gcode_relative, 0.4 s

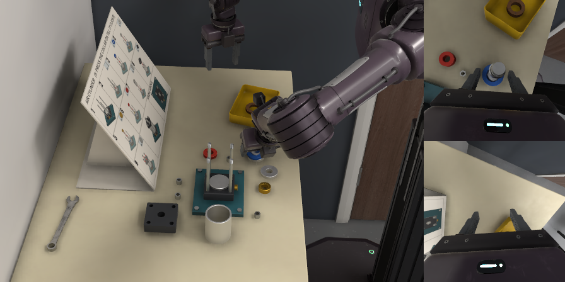R 448 -284 934, 0 0 -100, -91 -43 0, 70. L 346 19 876, 14 -51 -85, -96 -26 0, 63. Base. Camera 424 1305 1995, 2 -76 -65, -100 -4 2

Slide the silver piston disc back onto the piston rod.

T2 G91 G1 X-3.6 Y-0.9 Z-0.1
